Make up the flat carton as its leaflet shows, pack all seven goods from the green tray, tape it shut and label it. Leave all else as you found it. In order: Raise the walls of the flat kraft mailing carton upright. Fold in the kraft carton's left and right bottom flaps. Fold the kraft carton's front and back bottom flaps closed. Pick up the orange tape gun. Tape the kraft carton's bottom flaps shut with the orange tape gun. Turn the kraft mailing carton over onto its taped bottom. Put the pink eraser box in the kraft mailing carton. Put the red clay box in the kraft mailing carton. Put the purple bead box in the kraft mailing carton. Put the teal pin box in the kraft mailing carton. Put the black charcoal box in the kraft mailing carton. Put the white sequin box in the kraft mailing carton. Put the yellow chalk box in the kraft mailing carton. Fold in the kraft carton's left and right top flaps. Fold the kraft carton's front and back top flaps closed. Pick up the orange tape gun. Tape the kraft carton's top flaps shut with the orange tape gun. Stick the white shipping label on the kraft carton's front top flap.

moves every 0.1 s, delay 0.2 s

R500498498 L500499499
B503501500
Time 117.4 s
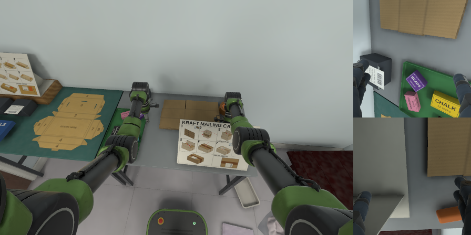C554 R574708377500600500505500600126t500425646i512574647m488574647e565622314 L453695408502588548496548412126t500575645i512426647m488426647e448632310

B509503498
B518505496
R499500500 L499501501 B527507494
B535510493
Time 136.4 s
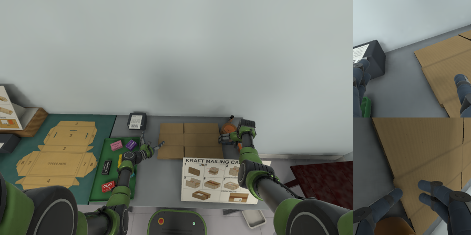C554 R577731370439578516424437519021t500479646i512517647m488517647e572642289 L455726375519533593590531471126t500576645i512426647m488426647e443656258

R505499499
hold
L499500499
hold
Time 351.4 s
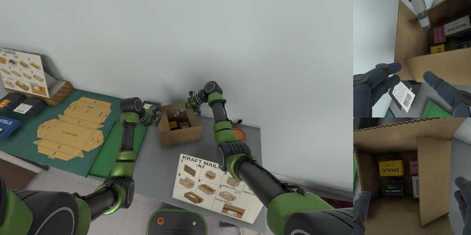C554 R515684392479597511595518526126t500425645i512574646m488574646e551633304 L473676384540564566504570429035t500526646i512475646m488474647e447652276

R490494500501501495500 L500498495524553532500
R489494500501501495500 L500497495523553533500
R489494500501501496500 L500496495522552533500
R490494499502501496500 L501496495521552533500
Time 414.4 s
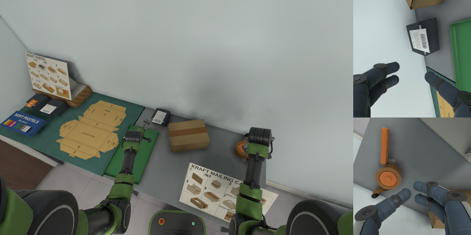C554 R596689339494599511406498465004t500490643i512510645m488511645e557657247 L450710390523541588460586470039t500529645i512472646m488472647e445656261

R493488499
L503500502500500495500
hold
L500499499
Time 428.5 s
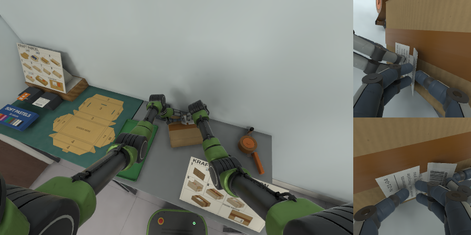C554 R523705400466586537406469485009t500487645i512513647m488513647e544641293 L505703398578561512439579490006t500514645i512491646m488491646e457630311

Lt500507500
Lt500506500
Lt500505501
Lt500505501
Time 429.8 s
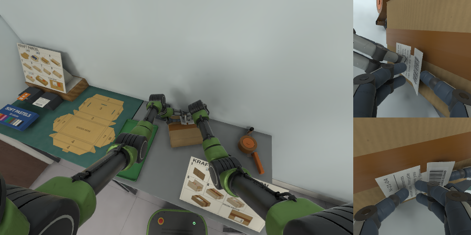C554 R523705400466586537406469485009t500487646i512513647m488513647e544641293 L505703398578561512439579491021t500521646i512483647m488483647e457631311

Rt500487503 L488499498
L488499498500501500500t500502501
L487499498
L487499497t500501500
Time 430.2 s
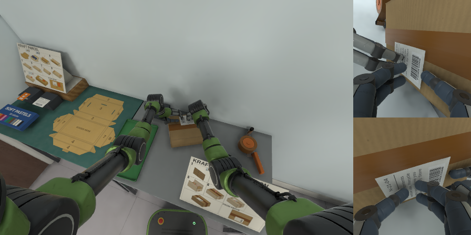C554 R523705400466586537406469485009t500486645i512513647m488513647e544641293 L502702398578561512439579490023t500523646i512483647m488483647e456632310

L490499498
Rt500488504 L494499498t500500499
Lt500498499
Lt500497499
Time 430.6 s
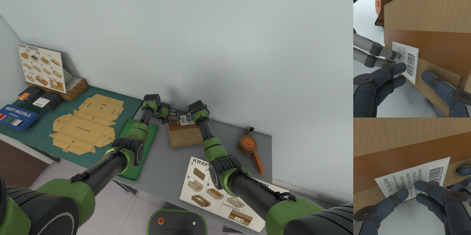C554 R523705400466586537406469485010t500486645i512513647m488513647e544641293 L498702397578561511439579491023t500523646i512483647m488483647e454633309

Lt500495500
hold
hold
Lt500499500
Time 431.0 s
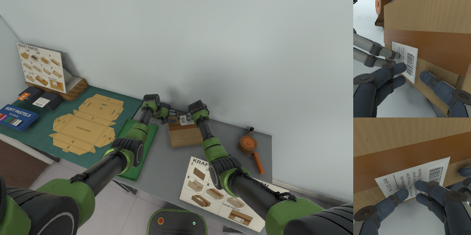C554 R523705400466586537406469485010t500486645i512513647m488513647e544641293 L498702397578561511439579491019t500519646i512483647m488483647e454633309

L502500501
hold
hold
hold
hold
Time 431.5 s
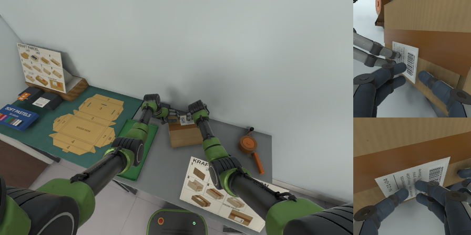C554 R523705400466586537406469485010t500486645i512513647m488513647e544641293 L498702397578561511439579491018t500518646i512483647m488483647e454633309

R502506498500501500500 L492496499t500508500i500492500m500492500
R503504498500502500500t500487504 L483492498t500517500i500484500m500483500
R503495498 L473484496t500520500i500480500m500480500
R500486498 L467477495
R489485496 L463470494
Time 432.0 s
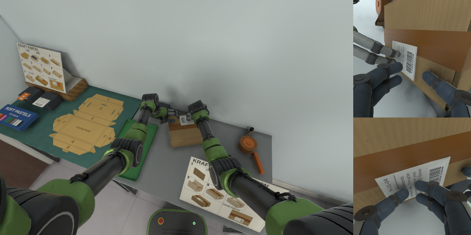C554 R523704400466586538406469486011t500485646i512513647m488513647e544641292 L494700397578561511439579491044t500532646i512470647m488470647e452635307

R476490495t500495501 L461465493500501500500
R473499494t500508498 L460463492
R477507495t500511497 L459462492
R486513497t500510497 L459463493
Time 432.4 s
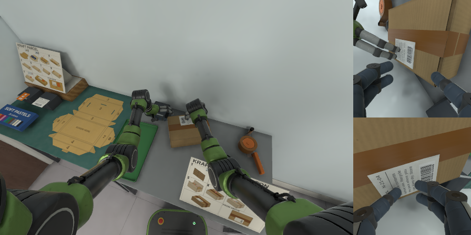C554 R518701398467586538406469487020t500475649i512513647m488513647e542641291 L482690394578562511439579491059t500539646i512462647m488463647e447638302

R494516498 L462465493
R499512499 L473474495
R500506498t500501500
R500495498
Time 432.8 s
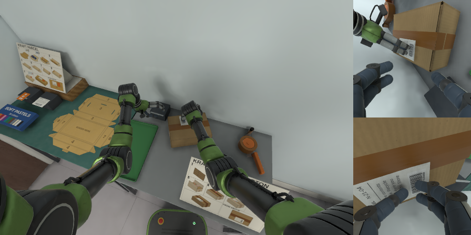C554 R515705398467586538406470487009t500486645i512513647m488513647e541641292 L471680393578561511439579491060t500539646i512462647m488462647e444639302

R497485497t500498501
R486483497
R475487496
R473499495 L500499498
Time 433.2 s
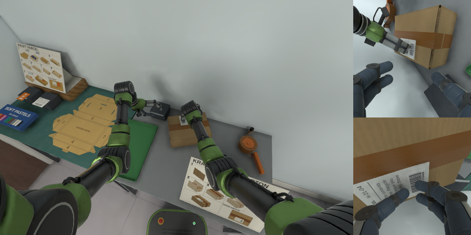C554 R514703398467586538406469487009t500486646i512513647m488513647e541641291 L468678392578561511439579491060t500539646i512462647m488462647e442639302

R479508495
R487514496
R495516498
R499512499
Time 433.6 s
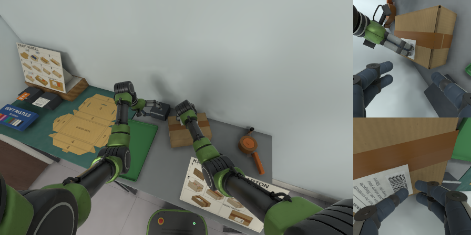C554 R506703397467586538406469487010t500486646i512513647m488513647e538640292 L468678392578561511439579491060t500539646i512462647m488462646e442639302

R500507498
hold
hold
Rt500496502
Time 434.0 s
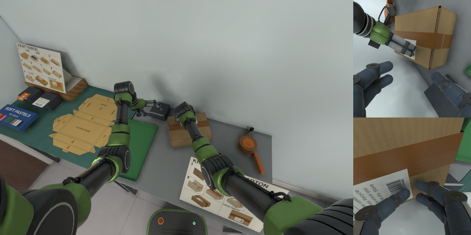C554 R505705397467586539406470486007t500488644i512513647m488513647e537639293 L468678392578561511439579491060t500539646i512462647m488462647e442639302

hold
Rt500495502
hold
Rt500494503
hold
Rt500494503 L499499499
Rt500493503
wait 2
R502490498t500489502i500504500m500504500
